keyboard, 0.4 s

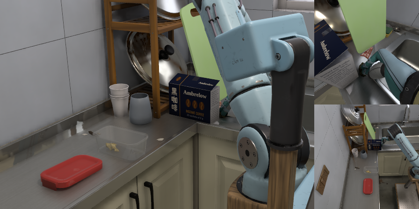R 215 563 1450, -57 82 4, 7 0 100, 0, tips 13 38 125, 23 47 125, 6 51 125, -10 40 62, -21 40 56. Camera 582, -1 34 94, 100 3 0

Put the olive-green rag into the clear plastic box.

> d28 r63 s16 i1 q3 l1 thumb -3 -16 11 index 3 7 4 middle 1 7 6 ring 0 0 -2 little -1 0 -3
